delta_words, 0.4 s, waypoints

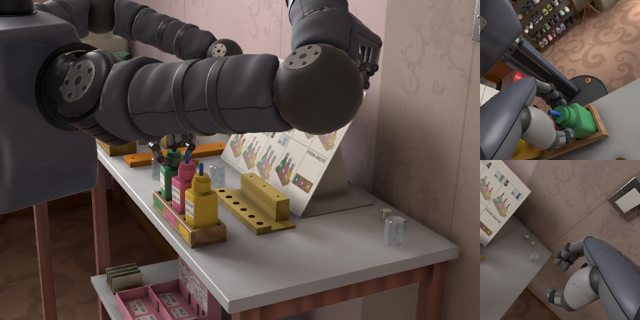R 167 270 1091, 0 100 0, 79 0 62, 38, tips 15 21 125, 24 73 125, 6 73 125, -10 40 66, -21 39 60. L -125 474 1340, 0 100 1, 86 0 50, 37, tips 15 -21 124, 24 -73 125, 6 -73 126, -10 -42 58, -22 -41 53. Base. Camera 1413, 0 34 94, 100 -1 0

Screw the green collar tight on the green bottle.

R left 1 tipaway 0t500500500i500500500m500500500r500500500l500500500 L left 2 ccw 48 close 1t500500500i500501500m501500500r500501507l500500505 B500500500
